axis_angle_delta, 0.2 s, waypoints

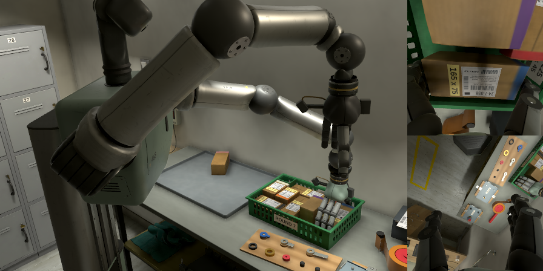R 560 0 477, 0 0 -100, 0 100 0, 126, tips 0 -75 145, 23 74 147, 0 74 147, -23 74 147. L 626 389 54, -1 2 -100, 57 82 1, 126, tips 0 91 134, 23 -90 135, 0 -91 136, -23 -90 136. Base. Camera 430 -842 869, -19 91 -37, 98 18 -7

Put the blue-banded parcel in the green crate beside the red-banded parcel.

right rotation: 0.81 -0.58 -0.05 0.1
left position: 0.0 0.0 0.1; rotation: 0.32 -0.01 0.95 0.3; thumb: 0.0 0.0 -0.1; index: 0.0 -0.2 -0.1; middle: 0.0 -0.2 -0.1; ring: 0.0 0.0 -0.1
base: 0.0 0.0 0.0
